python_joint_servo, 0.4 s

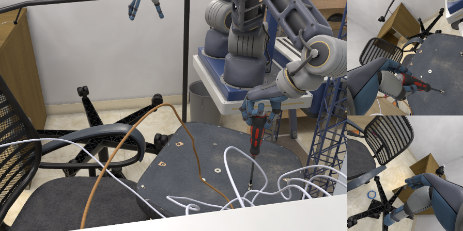R joints -18 -14 11 132 -29 32 50, 521 8 951, 0 0 -100, 100 0 0, 81, tips 13 -10 103, 18 89 104, 3 90 105, -11 90 102. L joints 60 40 -37 85 -133 -97 31, 336 579 861, 4 -2 -100, -73 68 -4, 21, tips 12 -20 104, 19 -53 105, 5 -55 105, -8 -36 47. Torso joints 360. Camera 650 1224 1289, -16 -84 -51, -98 18 1
right.servo_j([-0.323, -0.242, 0.185, 2.302, -0.499, 0.558, 0.872])
right.gripper.move(0.081)
right.move_thumb(0.013, -0.010, 0.103)
right.move_index(0.018, 0.089, 0.104)
right.move_middle(0.003, 0.090, 0.105)
right.move_ring(-0.011, 0.090, 0.102)
left.servo_j([1.051, 0.696, -0.644, 1.484, -2.315, -1.689, 0.539])
left.gripper.move(0.021)
left.move_thumb(0.012, -0.020, 0.104)
left.move_index(0.019, -0.053, 0.105)
left.move_middle(0.005, -0.055, 0.105)
left.move_ring(-0.008, -0.036, 0.047)
torso.move(0.360)

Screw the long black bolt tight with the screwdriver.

right.servo_j([-0.322, -0.242, 0.186, 2.301, -0.500, 0.559, 0.872])
left.servo_j([1.049, 0.778, -0.568, 1.304, -2.565, -1.856, 0.218])
left.gripper.move(0.006)
left.move_thumb(0.013, -0.041, 0.097)
left.move_index(0.019, -0.048, 0.104)
left.move_middle(0.005, -0.039, 0.098)
